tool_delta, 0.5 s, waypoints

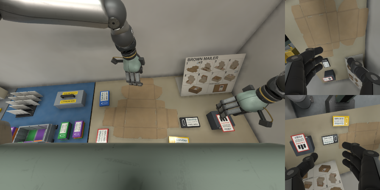R 372 480 187, -20 98 -1, -98 -20 0, 58, tips 0 -44 145, 23 31 147, 0 31 147, -23 31 147. L -21 468 370, 20 98 0, 26 -5 96, 58, tips 0 45 145, 23 -31 147, 0 -31 147, -23 -31 147. Base. Head 0 60. Camera 812, 0 87 50, 100 0 0

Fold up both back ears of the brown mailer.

R489545581488502500483t500513499i500492499m500492499r500492499 L549487551500492449485t500488500i500506499m500506499r500506499 B500500500 E497499
